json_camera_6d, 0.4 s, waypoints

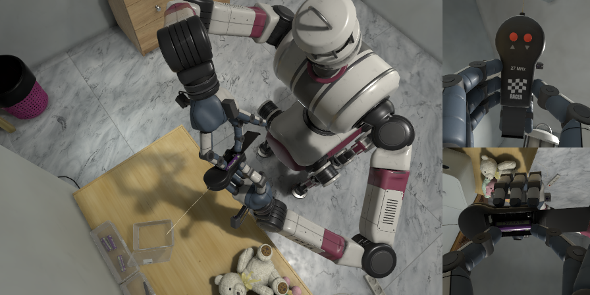R 17 12 603, 32 75 58, 59 -63 50, 35, tips 0 -27 145, 23 100 131, 0 25 147, -23 100 131. L 26 39 632, -46 -61 -65, 73 16 -66, 32, tips 0 26 144, 23 -24 147, 0 -24 147, -23 -24 147. Camera 973, 0 -39 -92
{"right": {"position": [0.017, 0.012, 0.603], "rotation": [-0.743, -0.183, 0.643, 0.590, -0.633, 0.501], "gripper": 0.035, "thumb": [0.000, -0.027, 0.145], "index": [0.023, 0.100, 0.131], "middle": [0.000, 0.025, 0.147], "ring": [-0.023, 0.100, 0.131]}, "left": {"position": [0.026, 0.039, 0.632], "rotation": [-0.507, 0.780, -0.368, 0.730, 0.160, -0.665], "gripper": 0.032, "thumb": [0.000, 0.026, 0.144], "index": [0.023, -0.024, 0.147], "middle": [0.000, -0.024, 0.147], "ring": [-0.023, -0.024, 0.147]}}

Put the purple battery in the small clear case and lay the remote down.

{"right": {"position": [0.019, 0.015, 0.606], "rotation": [-0.744, -0.184, 0.643, 0.590, -0.633, 0.501], "gripper": 0.036, "thumb": [0.000, -0.026, 0.145], "index": [0.023, 0.103, 0.129], "middle": [0.000, 0.025, 0.147], "ring": [-0.023, 0.103, 0.129]}, "left": {"position": [0.027, 0.039, 0.631], "rotation": [-0.506, 0.780, -0.368, 0.730, 0.160, -0.664], "gripper": 0.018, "thumb": [0.000, -0.006, 0.130], "index": [0.023, -0.006, 0.141], "middle": [0.000, -0.006, 0.141], "ring": [-0.023, -0.005, 0.141]}}
